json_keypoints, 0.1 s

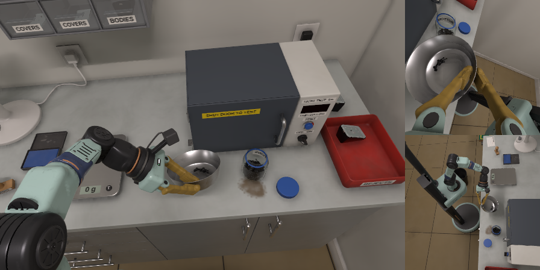R 105 -303 1067, -59 -43 -69, -72 67 20, 3. Camera -90 -163 1586, 42 -41 -81, -75 -66 -6
{"arm": {"points": [174.9, -251.2, 1148.9, 112.7, -310.6, 1064.5, 96.4, -295.6, 1068.9]}}

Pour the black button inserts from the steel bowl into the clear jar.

{"arm": {"points": [153.7, -281.6, 1161.1, 85.0, -341.9, 1082.7, 70.2, -330.1, 1089.2]}}
